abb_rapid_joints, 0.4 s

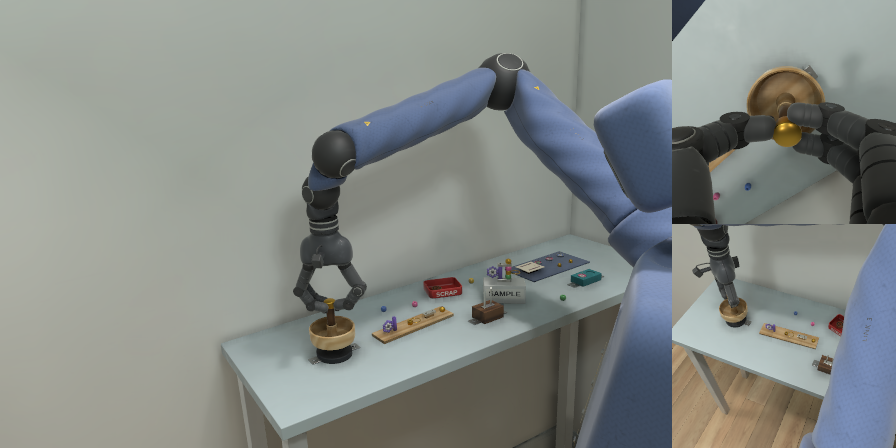R joints 129 17 -112 104 -72 33 148, 703 19 962, 1 0 -100, 89 45 1, 11, tips 0 -18 157, 15 12 159, -15 19 159. Torso joints 457. Camera -81 794 1505, 66 -68 -30, -73 -67 -8
MoveAbsJ [129.4,17.1,-112.3,104.0,-71.5,33.2,148.1], vmax, fine, tool0;
g_MoveTo 10.8;
Set_thumb [0.0,-17.9,157.3];
Set_index [15.2,12.1,158.6];
Set_middle [-15.2,18.6,159.5];
Set_torso [457.1];

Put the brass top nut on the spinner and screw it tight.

MoveAbsJ [129.2,17.7,-112.1,104.1,-71.4,33.1,148.5], vmax, fine, tool0;
g_MoveTo 13.5;
Set_thumb [0.0,-20.1,157.7];
Set_index [15.2,14.6,159.3];
Set_middle [-15.2,20.2,160.0];
